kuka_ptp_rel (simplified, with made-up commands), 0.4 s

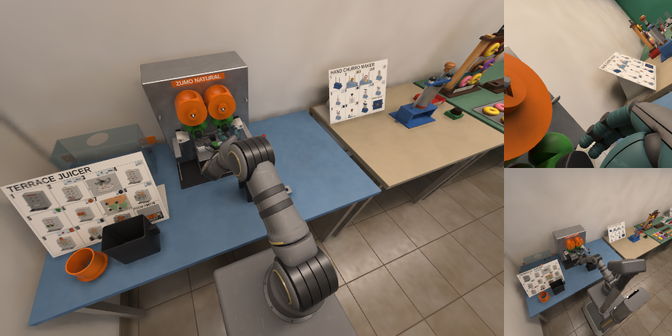R joints -5 56 11 90 49 -75 57, 675 -2 240, 100 0 0, 0 -100 3, 42, tips 12 12 104, 18 66 105, 3 66 105. Torso joints 578. Base. Camera 12 132 786, 60 -23 -77, -36 -93 0

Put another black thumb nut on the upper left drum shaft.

PTP_REL {A1 -0.04, A2 -2.00, A3 0.18, A4 4.60, A5 -0.01, A6 -1.85, A7 1.94}
GRIP(42.0)
